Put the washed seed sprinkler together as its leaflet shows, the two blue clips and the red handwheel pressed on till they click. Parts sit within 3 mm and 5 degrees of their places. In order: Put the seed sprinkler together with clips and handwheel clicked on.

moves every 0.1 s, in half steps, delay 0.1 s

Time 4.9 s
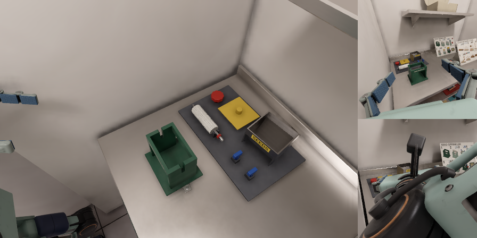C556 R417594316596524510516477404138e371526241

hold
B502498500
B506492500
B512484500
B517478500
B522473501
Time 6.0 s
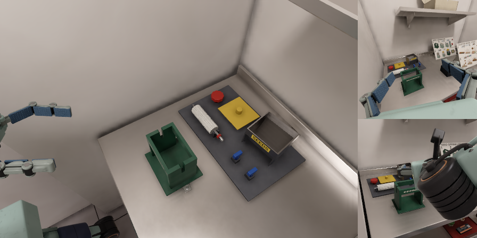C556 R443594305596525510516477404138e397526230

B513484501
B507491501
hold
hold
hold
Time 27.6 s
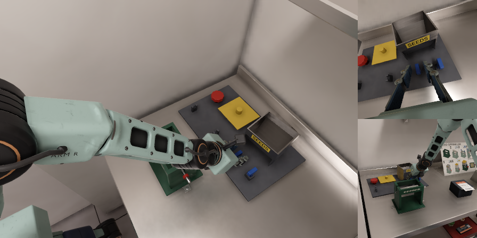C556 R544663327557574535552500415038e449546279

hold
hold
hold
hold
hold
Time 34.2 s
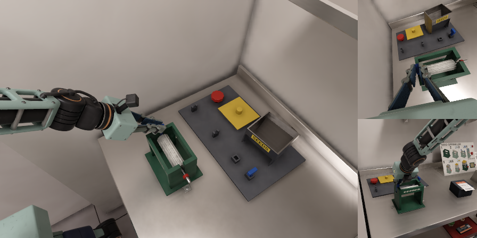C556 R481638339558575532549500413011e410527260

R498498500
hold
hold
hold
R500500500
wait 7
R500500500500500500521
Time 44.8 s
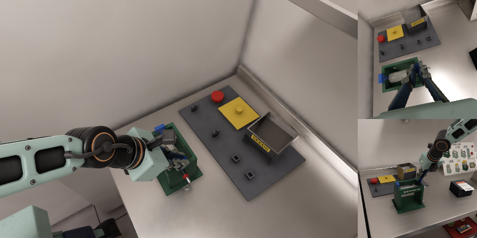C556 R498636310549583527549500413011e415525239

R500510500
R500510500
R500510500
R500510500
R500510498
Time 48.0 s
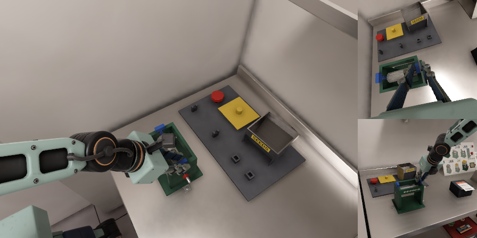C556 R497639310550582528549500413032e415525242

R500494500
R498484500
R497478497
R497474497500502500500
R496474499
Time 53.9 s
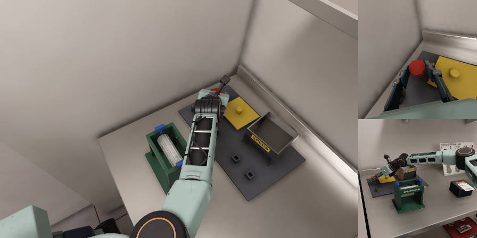C556 R534663389525564573594503466050e491600256

R484486449485530521500e488448491
R484486449486528523500e489456493
R484484447486528523500e490462489
R488482448488528524500
R490478448490528524500
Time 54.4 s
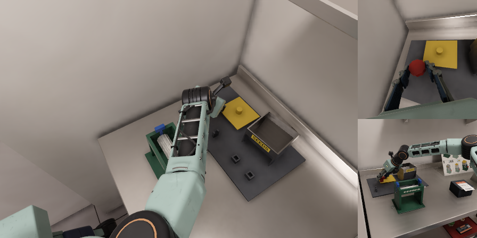C556 R529659375528578556580513441050e488586252

R493476447493528527500
R493476445495528528500
R497474444496528526500
R497470446498528526500
R499470444500528527500
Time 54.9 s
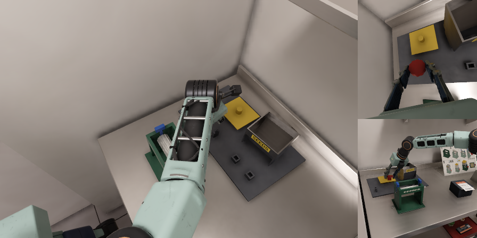C556 R527653360522587544557526422050e486579246

R501468445503528528500
R503466445506528526500e497496456
R506466444506528524500e495498453
R504468441506528524500
R502472443508526525500
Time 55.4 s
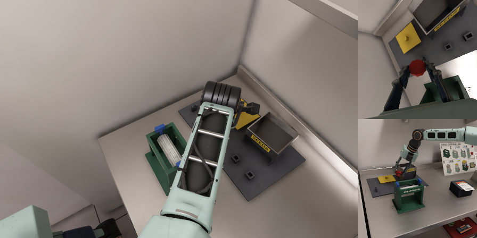C556 R528644344512590543525539411050e484575234

R498476442510526525500
R496480441513528524500
R492484440513528522500
R488490441513526522500
R484496438515526522500
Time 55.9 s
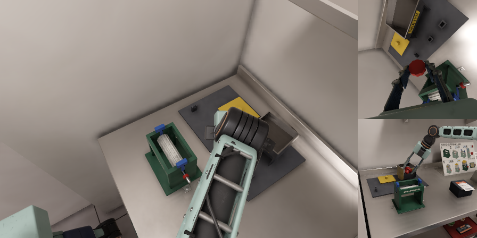C556 R527637326504586551489551415050e478574213

R481498436517528521500
R479502435518528519500e462516412
R475506436518528519500
R471512435520526517500
R469516435521526515500
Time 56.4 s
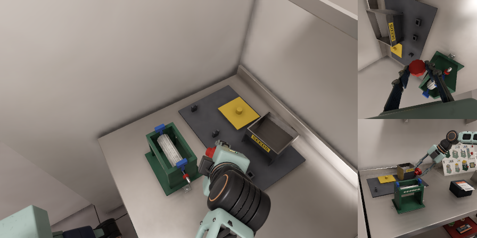C556 R522638311504578562460559429050e469576194

R467520432521526515500
R464526436523526516500
R461538441521524514500
R465548452518520509500
R475552475511512505500
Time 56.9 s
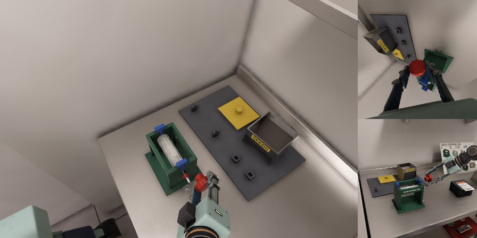C556 R511646291513563576436564458050e447587168

R485546494
R495528503500500502500
R500512502
R500502498
hold
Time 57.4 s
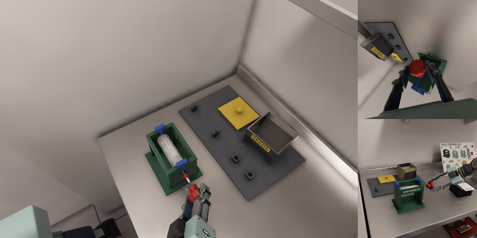C556 R509654290515561578433564463050e446591167

hold
hold
R500500502
R497500505
R496500509
R495500511
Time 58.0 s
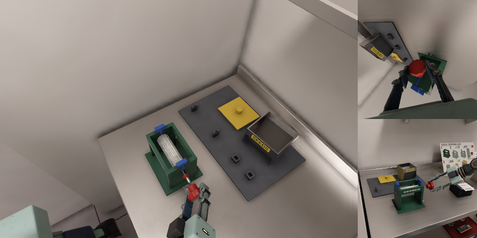C556 R508654291515561578433564463050e447590167

R496500509
R494500509
R494500509
R496500509
R496500509
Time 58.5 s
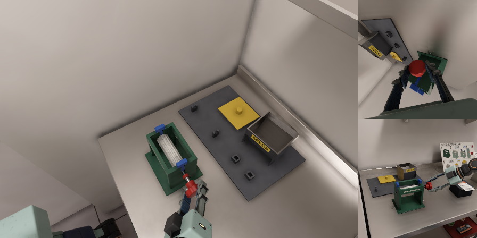C556 R507654293515561578433564463050e448588169

R493500511500500500500
R493500511
R496500509
R496500509
R496500509
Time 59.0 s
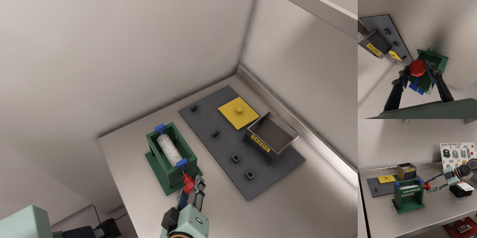C556 R505654296515561578433564463050e449586170

R496500509
R493500511
R493500513
R492502517
R489502520
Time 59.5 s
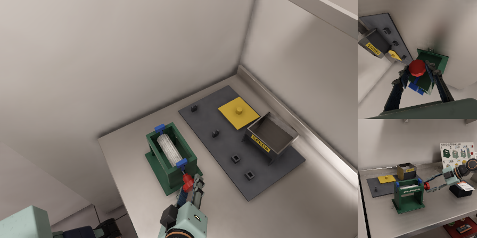C556 R505654297516561578433564463050e449584171

R500500502500500500500
hold
hold
hold
hold
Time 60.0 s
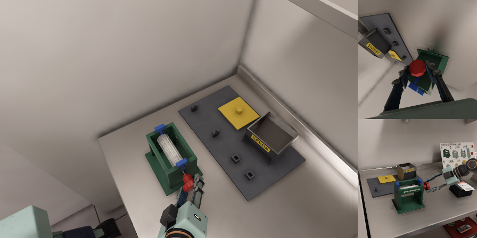C556 R505654297516561577433564463050e449583172

hold
R500502498502498500500
R504502493
hold
hold
R500500500500500500500
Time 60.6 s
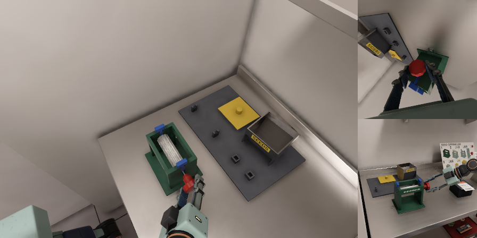C556 R505654296515560578433565463050e449586170

hold
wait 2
R500500498500500500516
hold
R500500500
hold
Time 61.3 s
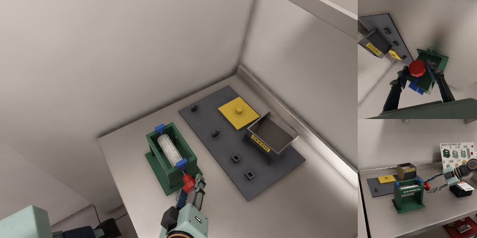C556 R505654296515560578433565463066e449586170

R500500500
R499488481
R498474460500500500540
R498466458494496499540
R503466472484488498540
